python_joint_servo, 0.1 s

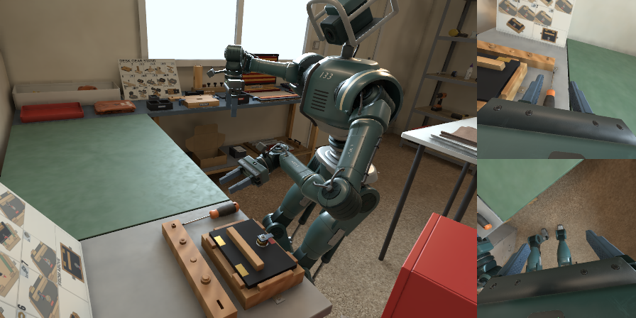R joints 91 43 -76 116 -83 103 -106, 388 -151 1054, 0 0 -100, 0 -100 0, 110. L joints 40 41 -84 125 -27 -102 -85, 447 186 910, 89 32 -32, 34 -94 0, 50. Torso joints 409. Base. Camera 600 962 1376, -20 -88 -43, -98 19 7
right.servo_j([1.592, 0.754, -1.332, 2.032, -1.442, 1.790, -1.847])
right.gripper.move(0.110)
left.servo_j([0.698, 0.708, -1.466, 2.188, -0.471, -1.775, -1.485])
left.gripper.move(0.050)
torso.move(0.409)
base.move(0.000, 0.000, 0.000)

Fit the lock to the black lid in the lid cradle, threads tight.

left.servo_j([0.705, 0.708, -1.459, 2.201, -0.465, -1.786, -1.496])
